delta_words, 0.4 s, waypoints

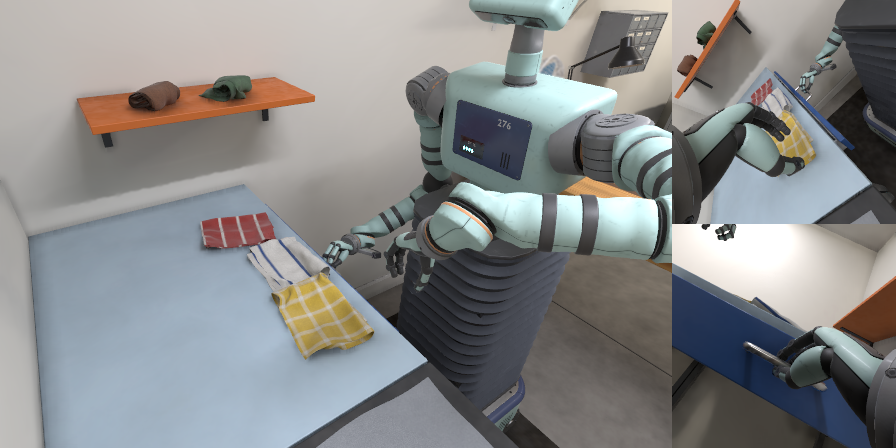R 4 708 884, -42 46 -78, -42 -87 -28, 0, tips 13 38 102, 19 48 105, 3 39 103. L 139 442 534, 0 100 0, 57 0 -82, 36, tips 13 -15 104, 18 -64 106, 3 -64 105. Base. Camera 1414, 2 53 85, 100 -3 0

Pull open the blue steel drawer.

R right 27 up 2 away 18 tipaway 0t503521488i496480490m500495497 L right 1 up 1 away 1 tipaway 0 close 1t500500500i500500500m500500500 B500500500
